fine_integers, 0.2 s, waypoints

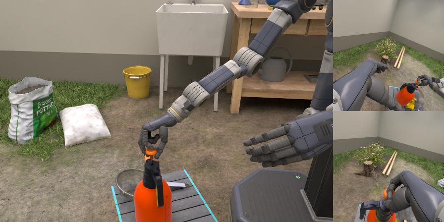R 579 237 642, 12 46 -88, 98 7 17, 1, tips 14 26 125, 19 31 96, 5 55 125, -9 33 67, -20 34 62. L 289 416 837, 58 -56 -59, -71 -71 -2, 96, tips 15 12 123, 21 -106 124, 4 -106 125, -13 -107 122, -28 -104 102. Camera 451 955 1165, 9 -89 -45, -99 -11 0
57870,23685,64218,-18976,-21258,-6345,131,1363,2648,12500,1918,3104,9553,510,5455,12513,-899,3294,6695,-1955,3380,6234,28910,41570,83725,23466,-9831,11935,9600,1500,1195,12310,2111,-10563,12425,398,-10616,12531,-1257,-10690,12154,-2816,-10435,10223

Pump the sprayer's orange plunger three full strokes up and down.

57877,23694,64817,-18950,-21279,-6356,0,1381,4575,12064,1870,2606,9199,466,4763,12160,-960,3328,6726,-1913,3422,6200,28900,41564,83730,23470,-9843,11944,9600,1500,1195,12310,2111,-10563,12425,398,-10616,12531,-1257,-10690,12154,-2816,-10435,10223
